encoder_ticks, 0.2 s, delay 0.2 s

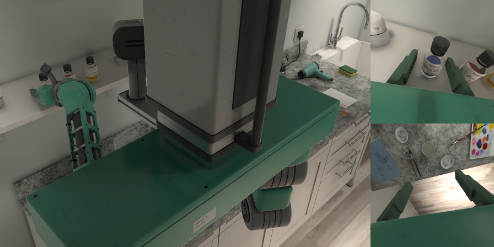R joints 34 2 92 20 115 154 82, 434 -525 349, 0 0 -100, 0 -100 0, 104. L joints -27 26 64 27 131 61 14, 751 -27 533, 95 0 -31, 0 -100 0, 66. Torso joints 581. Base. Camera -376 415 1198, 59 -56 -58, -68 -73 1
2431,2073,3097,2281,3359,3795,2976,104,1743,2343,2776,2359,3535,2744,2209,66,581,0,0,2048

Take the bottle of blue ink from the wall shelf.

2431,2073,3097,2281,3359,3795,2976,104,1743,2343,2776,2359,3535,2745,2209,30,581,0,0,2048
